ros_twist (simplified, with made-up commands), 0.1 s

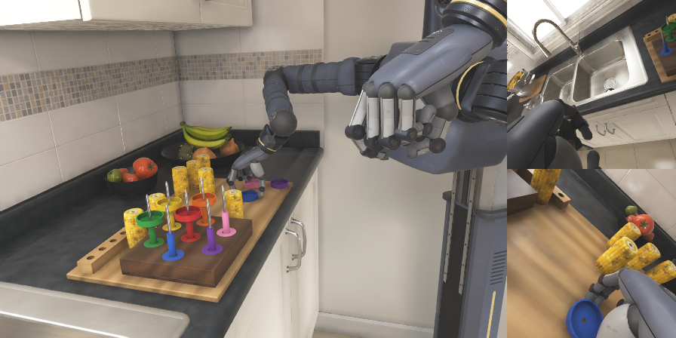R 448 -238 30, 0 0 -100, 88 -47 0, 52, tips 15 11 125, 24 78 125, 6 78 126, -10 41 66, -21 39 60. L 440 441 307, 0 0 -100, -99 17 0, 6, tips 17 -32 106, 18 -63 108, 7 -43 74, -10 -40 66, -22 -39 60. Base. Camera 684 791 437, -23 -92 -31, -96 26 -6

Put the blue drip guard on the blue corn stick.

right_twist: {linear: {x: 0.000, y: 0.000, z: 0.000}, angular: {x: 0.00, y: 0.00, z: 0.00}}
right_gripper: {position: 0.037}
right_thumb: {thumb_x: -0.001, thumb_y: 0.020, thumb_z: 0.000}
right_index: {index_x: -0.001, index_y: 0.028, index_z: 0.000}
right_middle: {middle_x: 0.000, middle_y: 0.026, middle_z: 0.001}
right_ring: {ring_x: 0.000, ring_y: 0.000, ring_z: 0.000}
right_little: {little_x: 0.000, little_y: 0.000, little_z: 0.000}
left_twist: {linear: {x: 0.000, y: 0.000, z: 0.000}, angular: {x: 0.00, y: 0.00, z: 0.00}}
left_gripper: {position: 0.006}
left_thumb: {thumb_x: 0.000, thumb_y: 0.000, thumb_z: 0.000}
left_index: {index_x: 0.000, index_y: 0.000, index_z: 0.000}
left_middle: {middle_x: 0.000, middle_y: 0.000, middle_z: 0.000}
left_ring: {ring_x: 0.000, ring_y: 0.000, ring_z: 0.000}
left_little: {little_x: 0.000, little_y: 0.000, little_z: 0.000}
cmd_vel: {linear: {x: 0.000, y: 0.000}, angular: {z: 0.00}}
